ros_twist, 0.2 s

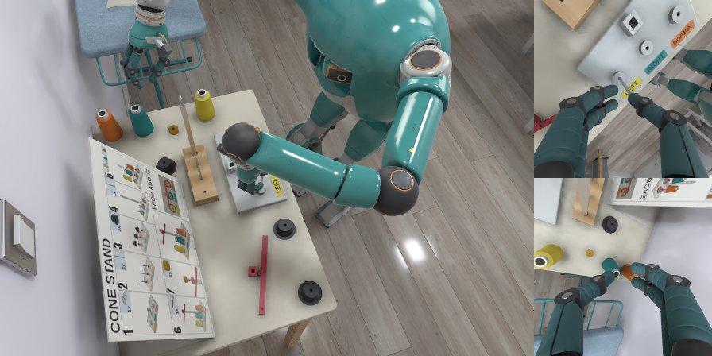R 593 -181 250, 37 4 -93, 93 5 37, 22, tips 0 -20 145, 12 19 146, -12 19 147. L 492 135 112, -25 -9 -96, -90 -36 26, 13, tips 0 16 145, 12 -15 146, -12 -14 146. Base. Camera 784 523 964, -31 -38 -87, -79 61 2

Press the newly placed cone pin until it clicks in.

right_twist: {linear: {x: 0.000, y: 0.000, z: 0.000}, angular: {x: 0.00, y: 0.00, z: 0.00}}
right_gripper: {position: 0.023}
right_thumb: {thumb_x: 0.000, thumb_y: 0.000, thumb_z: 0.000}
right_index: {index_x: 0.000, index_y: 0.000, index_z: 0.000}
right_middle: {middle_x: 0.000, middle_y: 0.000, middle_z: 0.000}
left_twist: {linear: {x: 0.010, y: -0.006, z: -0.018}, angular: {x: 0.05, y: 0.00, z: -0.04}}
left_gripper: {position: 0.013}
left_thumb: {thumb_x: 0.000, thumb_y: 0.000, thumb_z: 0.000}
left_index: {index_x: 0.000, index_y: 0.000, index_z: 0.000}
left_middle: {middle_x: 0.000, middle_y: 0.000, middle_z: 0.000}
cmd_vel: {linear: {x: 0.000, y: 0.000}, angular: {z: 0.00}}
